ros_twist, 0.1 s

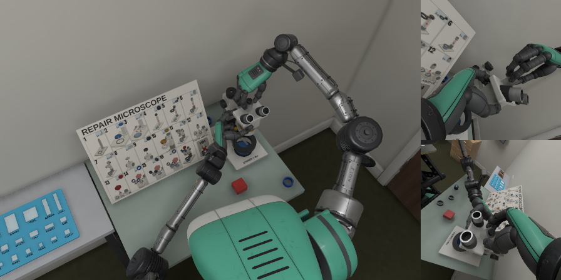R 548 -303 282, 0 0 -100, 4 100 0, 25, tips 15 27 124, 24 67 126, 6 68 125, -10 40 66, -21 39 59. L 536 -281 213, 3 -100 0, -100 -3 0, 52, tips 16 -13 124, 23 -80 125, 6 -81 126, -10 -43 56, -22 -42 51. Base. Camera -44 184 1229, 47 -27 -84, -48 -88 2

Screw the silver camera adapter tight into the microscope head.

right_twist: {linear: {x: -0.002, y: -0.007, z: -0.004}, angular: {x: -0.02, y: 0.00, z: -1.09}}
right_gripper: {position: 0.019}
right_thumb: {thumb_x: 0.001, thumb_y: 0.028, thumb_z: 0.000}
right_index: {index_x: -0.009, index_y: 0.026, index_z: -0.008}
right_middle: {middle_x: 0.000, middle_y: -0.022, middle_z: 0.001}
right_ring: {ring_x: 0.000, ring_y: 0.000, ring_z: 0.000}
right_little: {little_x: 0.000, little_y: 0.000, little_z: 0.000}
left_twist: {linear: {x: 0.000, y: 0.000, z: 0.000}, angular: {x: 0.00, y: 0.00, z: 0.00}}
left_gripper: {position: 0.038}
left_thumb: {thumb_x: 0.000, thumb_y: 0.000, thumb_z: 0.000}
left_index: {index_x: 0.000, index_y: 0.000, index_z: 0.000}
left_middle: {middle_x: 0.000, middle_y: 0.000, middle_z: 0.000}
left_ring: {ring_x: 0.000, ring_y: 0.000, ring_z: 0.000}
left_little: {little_x: 0.000, little_y: 0.000, little_z: 0.000}
cmd_vel: {linear: {x: 0.000, y: 0.000}, angular: {z: 0.00}}
